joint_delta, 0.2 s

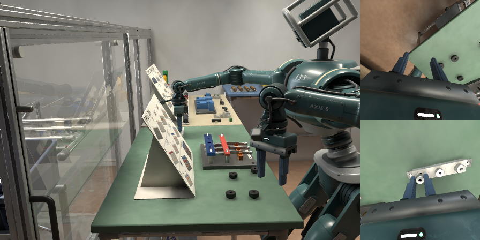R joints 90 52 -99 63 -85 82 11, 554 -419 46, 0 1 -100, 0 -100 -1, 20. L joints 82 97 -73 128 96 -97 -110, 297 402 133, 0 0 -100, 62 -79 0, 56. Torso joints 369. Base. Camera 505 1224 493, 3 -97 -24, -100 -2 -4

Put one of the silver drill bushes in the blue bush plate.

R528510505563497529553480 B500500500
